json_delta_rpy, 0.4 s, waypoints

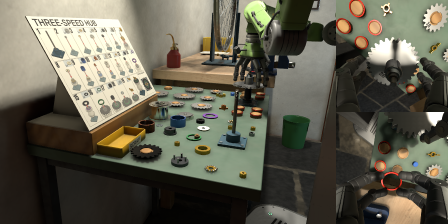R 311 -146 911, 0 0 -100, 78 63 0, 24, tips 19 -21 131, 18 20 131, -18 16 130, -18 -17 131. L 254 0 899, 0 0 -100, 93 -38 0, 117, tips 18 66 147, 18 -66 147, -18 -66 147, -18 65 147. Base. Camera -244 1046 1111, 64 -71 -30, -74 -67 1

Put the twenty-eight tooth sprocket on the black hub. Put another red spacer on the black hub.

{"right": {"position": {"x": -6.9, "y": 17.9, "z": 7.0}, "grip": 0.08, "thumb": {"thumb_x": -0.1, "thumb_y": 4.4, "thumb_z": -2.2}, "index": {"index_x": 0.0, "index_y": -8.4, "index_z": -3.8}, "middle": {"middle_x": 0.0, "middle_y": -2.0, "middle_z": -1.0}, "ring": {"ring_x": 0.0, "ring_y": 3.6, "ring_z": -2.5}}, "left": {"position": {"x": 39.9, "y": 16.0, "z": 33.6}, "grip": 0.91, "thumb": {"thumb_x": 0.0, "thumb_y": -1.0, "thumb_z": 0.0}, "index": {"index_x": 0.0, "index_y": 1.0, "index_z": 0.0}, "middle": {"middle_x": 0.0, "middle_y": 1.1, "middle_z": -0.5}, "ring": {"ring_x": 0.0, "ring_y": -0.5, "ring_z": -0.5}}, "base": {"forward": -0.1, "left": 0.0, "turn_left": 0.0}}
